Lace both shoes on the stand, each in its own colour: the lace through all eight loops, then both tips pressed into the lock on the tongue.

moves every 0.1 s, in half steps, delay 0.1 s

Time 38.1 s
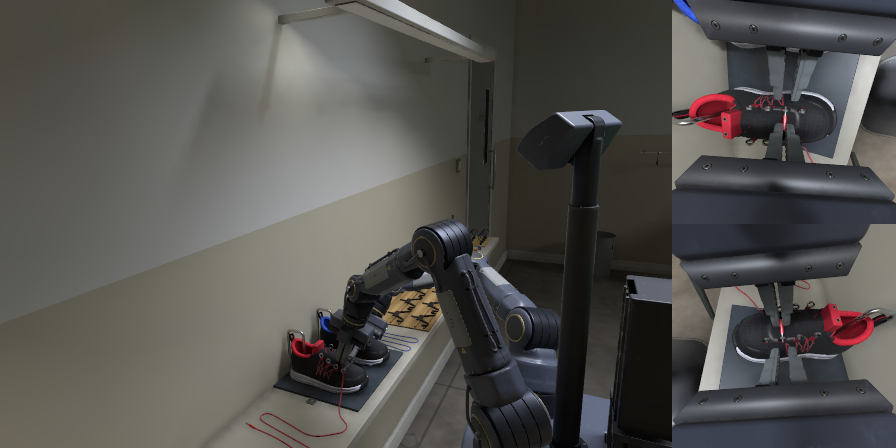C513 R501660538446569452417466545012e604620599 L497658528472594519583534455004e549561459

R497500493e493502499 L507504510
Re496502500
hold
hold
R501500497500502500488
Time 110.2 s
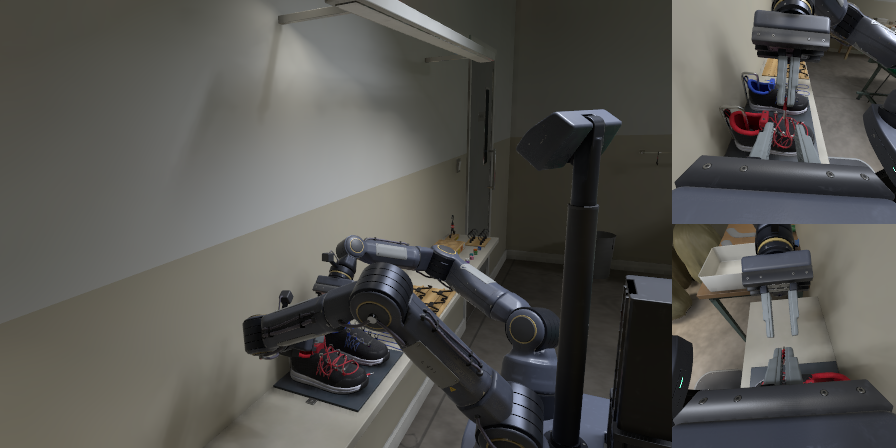C513 R486629521464567435412500548004e577611585 L481633512542545579588501452030e517573429

R503502516513520484500 L490504482496500506500
R500502511515524480500 L492506486496500506500
R500506511517524479500e492464475 L493506490496500506500
R502506510515524480500 L495504493496500506500
R500508511515524478500 L495504498496500506500
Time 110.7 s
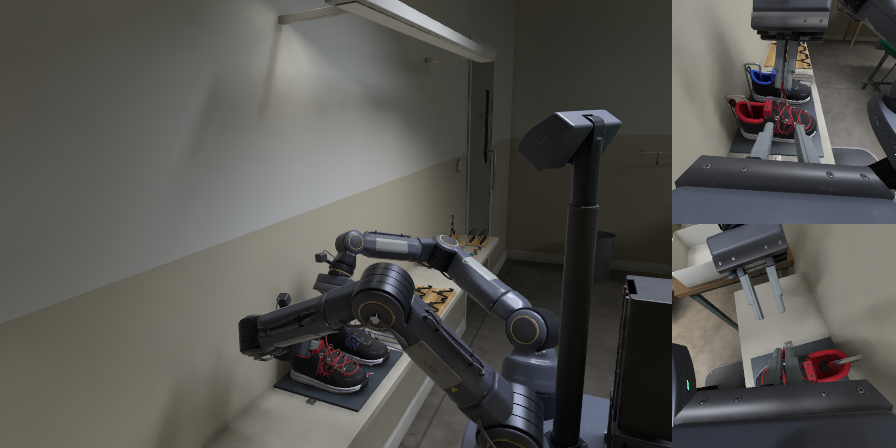C513 R486631525465580451424506564004e578602582 L478634508539550577588505452030e518572428

R500508511515524478500 L496504500496498506500
R498508512515524480500 L496506502496498506500
R498508512516524482500 L499504503496500506500
R496508511517524479500 L498504505496500506500
R495510509517524479500 L499504507496500506500
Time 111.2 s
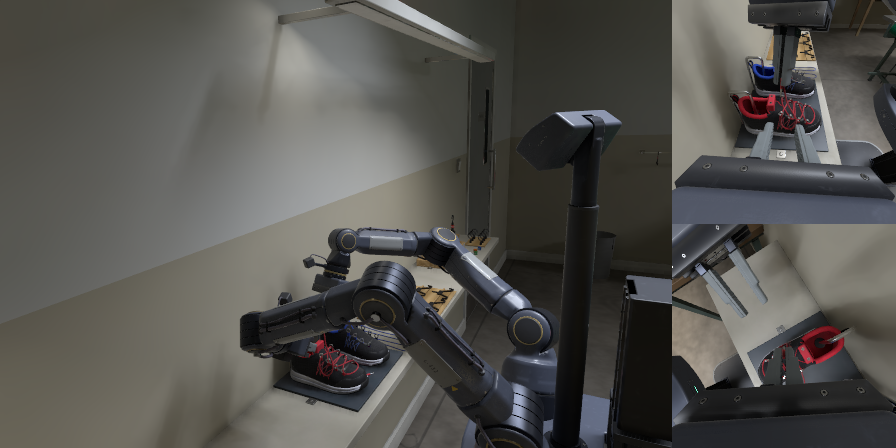C513 R485633528473592470442509581004e574594574 L477636508536555575588508453030e519572428

R495512509515524480500 L498504512496500506500
R496514511515526480500 L499504513496500506500
R496514511515524480500 L500506515496500506500
R493514509515524480500 L503506516496500506500
R493516509515524480500 L503504518496498506500
